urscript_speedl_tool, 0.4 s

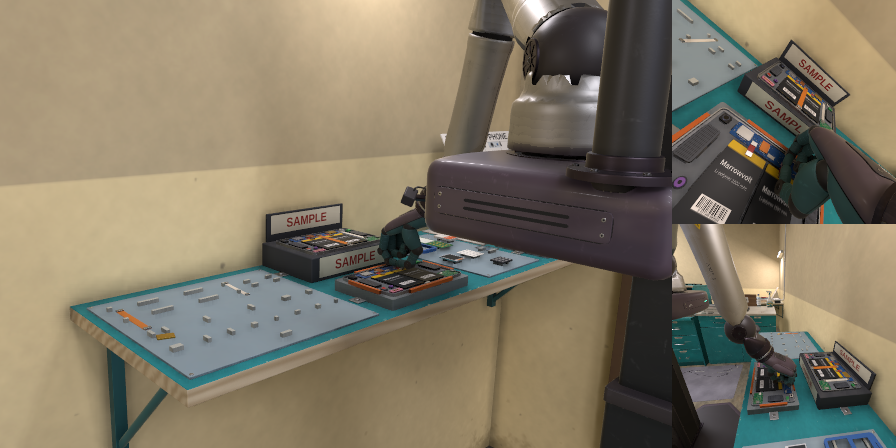R 132 339 1144, 0 100 0, -70 0 72, 0, tips 18 42 102, 20 54 103, 6 44 71, -10 40 64, -21 39 57. Base. Camera 355, 1 21 98, 100 -3 0

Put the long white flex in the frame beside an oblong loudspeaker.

speedl(in_tool([-0.003, -0.001, -0.055, 0.00, 0.00, 0.00]), a=5)
rq_move(244)
set_thumb([-0.006, -0.048, 0.026])
set_index([-0.009, 0.039, 0.025])
set_middle([0.000, 0.000, 0.007])
set_ring([0.000, 0.000, 0.007])
set_little([-0.001, 0.000, 0.006])
set_base([0.000, 0.000, 0.000])
